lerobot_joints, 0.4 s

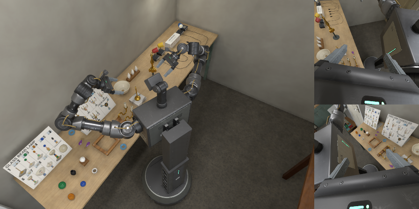R joints 102 54 -23 138 -67 49 -40, 283 -167 669, 5 81 -59, 98 -14 -12, 110. L joints 112 54 -46 124 -64 53 -73, 320 160 687, -8 -78 -62, -99 15 -6, 110. Torso joints 934. Base. Camera -624 456 1752, 50 -32 -80, -57 -82 -4
{"right_j1.pos": 102.1, "right_j2.pos": 54.1, "right_j3.pos": -23.2, "right_j4.pos": 137.5, "right_j5.pos": -66.7, "right_j6.pos": 48.5, "right_j7.pos": -40.2, "right_grip.pos": 100, "left_j1.pos": 112.0, "left_j2.pos": 53.6, "left_j3.pos": -45.6, "left_j4.pos": 124.2, "left_j5.pos": -63.7, "left_j6.pos": 53.1, "left_j7.pos": -72.8, "left_grip.pos": 100, "t1.pos": 933.6, "forward.pos": 0.0, "left.pos": 0.0, "turn_left.pos": 0.0}

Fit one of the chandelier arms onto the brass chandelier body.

{"right_j1.pos": 96.3, "right_j2.pos": 48.8, "right_j3.pos": -30.2, "right_j4.pos": 136.8, "right_j5.pos": -57.5, "right_j6.pos": 32.7, "right_j7.pos": -49.1, "right_grip.pos": 100, "left_j1.pos": 112.0, "left_j2.pos": 53.6, "left_j3.pos": -45.6, "left_j4.pos": 124.1, "left_j5.pos": -63.7, "left_j6.pos": 53.1, "left_j7.pos": -72.9, "left_grip.pos": 100, "t1.pos": 933.7, "forward.pos": 0.0, "left.pos": 0.0, "turn_left.pos": 0.0}
